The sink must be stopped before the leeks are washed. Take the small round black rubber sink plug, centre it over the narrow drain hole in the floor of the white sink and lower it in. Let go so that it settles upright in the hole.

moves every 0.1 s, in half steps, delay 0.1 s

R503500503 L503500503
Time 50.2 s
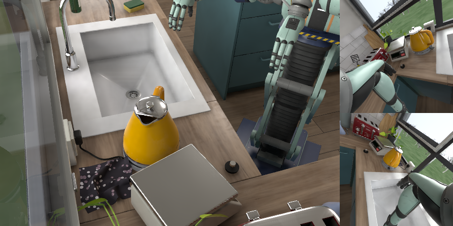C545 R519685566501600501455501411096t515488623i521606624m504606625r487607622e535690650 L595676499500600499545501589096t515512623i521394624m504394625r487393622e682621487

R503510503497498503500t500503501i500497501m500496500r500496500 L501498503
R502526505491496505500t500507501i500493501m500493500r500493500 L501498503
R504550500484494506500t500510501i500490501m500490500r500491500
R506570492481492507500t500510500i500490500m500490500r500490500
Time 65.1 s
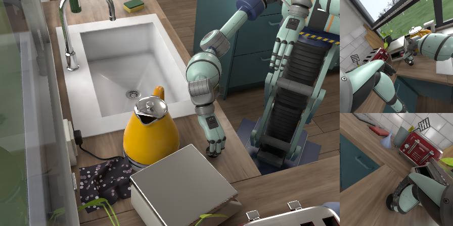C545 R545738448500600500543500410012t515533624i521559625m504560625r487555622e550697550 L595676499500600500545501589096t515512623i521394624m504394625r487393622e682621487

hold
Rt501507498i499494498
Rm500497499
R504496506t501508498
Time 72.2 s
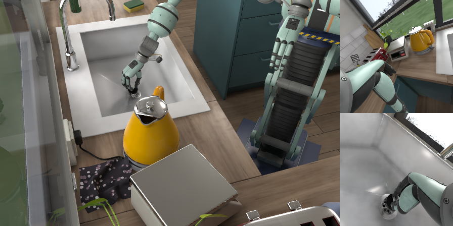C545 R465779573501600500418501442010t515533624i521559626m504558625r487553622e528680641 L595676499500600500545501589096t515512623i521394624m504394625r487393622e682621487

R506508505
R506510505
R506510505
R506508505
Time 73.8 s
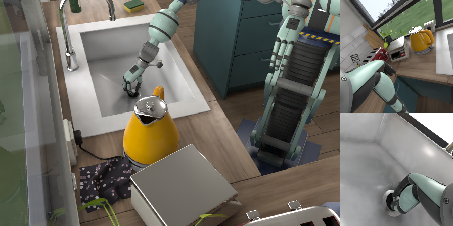C545 R465786574500600500418500442011t515533624i522559625m503558625r487553622e529687640 L595676499500600500545501589096t515512623i521394624m504394625r487393622e682621487

hold
L503498503
Rt501507498i500495498
Rt500502500i500498500m500499500
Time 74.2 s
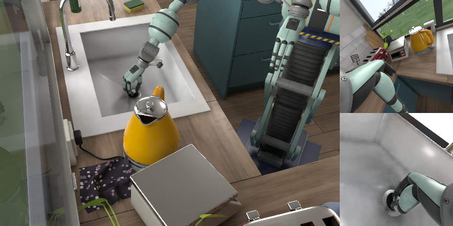C545 R466786574500600500418500442010t515533624i521559626m503559625r487553622e529687640 L596676499500600500545501589096t515512623i521394624m504394625r487393622e682621487

Rt500499500i500501500m500501500
Rr500501500
Rt500499500i500501500m500501500r500502500
Ri500501500m500501500r500502500
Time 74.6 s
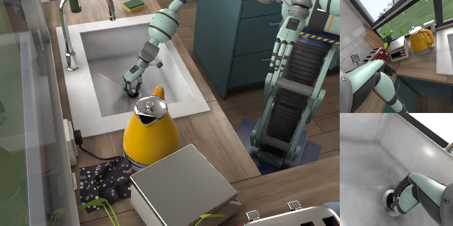C545 R466786574500600500418500442014t515532624i522561626m503560626r487554622e529687640 L596676499500600500545501589096t515512623i521394624m504394625r487393622e682621487

Rt500497500i500504500m500504500r500504500
Rt500492500i500509500m500510500r500509500
Rt500488500i499514499m501513499r500510499
Rt500492500i499512499m501508500r500513500
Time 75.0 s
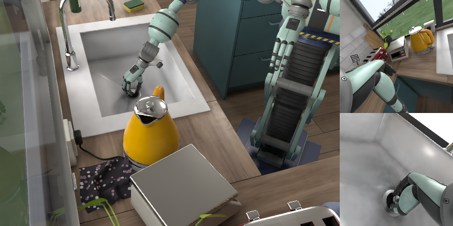C545 R466786574500600500418501442026t515526624i522567626m503567625r487561622e529687640 L595676499500600500545501589096t515512623i521394624m504394625r487393622e682621487

Rt500498500i499505500r500510500
Ri500499500
R505496504t500501500i500497500
R505484504
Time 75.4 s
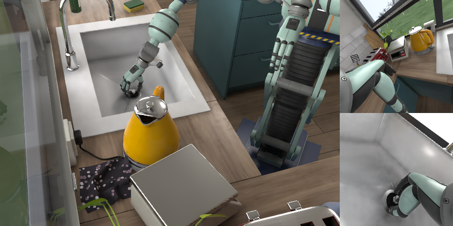C545 R466786574500600500418501442036t515522624i521573625m504573625r487573622e529687640 L595676499500600500545501589096t515512623i521394624m504394625r487393622e682621487

R505470504
R505450504
R506434505
R505420504
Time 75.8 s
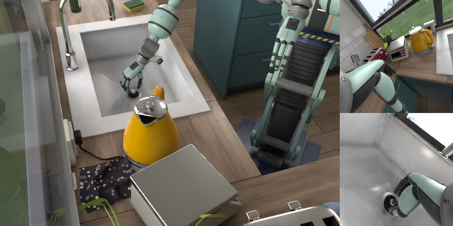C545 R466779574500600500418501442036t515522624i521573625m504573625r487573622e528682641 L595676499500600500545501589096t515512623i521394624m504394625r487393622e682621487

R505414504
R506412505
R507416503
R505432503
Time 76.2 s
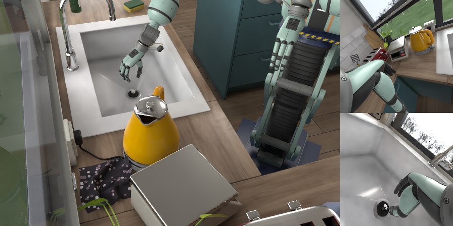C545 R466762574500600501418501443036t515522624i521573625m504573625r487573622e527665642 L595676499500600500545501589096t515512623i521394624m504394625r487393622e682621487

R505452503
R505474503
hold
hold
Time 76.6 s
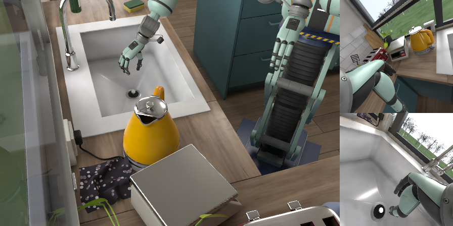C545 R466753574501600500418501443036t515522624i521573625m504573625r487573622e528655642 L596676499500600500545501589096t515512623i521394624m504394625r487393622e682621487

hold
hold
hold
hold
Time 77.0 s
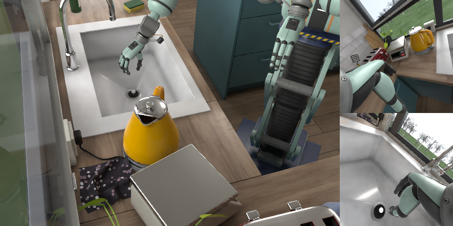C545 R466753574501600500418501443036t515522624i521573625m504573625r487573622e528655642 L595676499500600500545501589096t515512623i521394624m504394625r487393622e682621487

hold
hold
hold
hold
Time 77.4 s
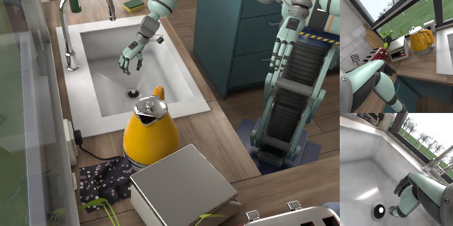C545 R466754574501600500418501443036t515522624i521573625m504573625r487573622e528655642 L595676499500600500545501589096t515512623i521394624m504394625r487393622e682621487

done
